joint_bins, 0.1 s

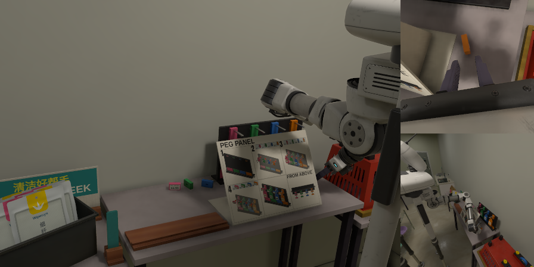R joints 14 90 117 111 127 96 -140, 553 -376 62, 64 9 -77, 14 -99 0, 30. Torso joints 629. Base. Camera -145 892 702, 68 -65 -34, -68 -73 4

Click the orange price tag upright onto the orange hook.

127 127 130 126 131 125 129 68 128 128 128 128
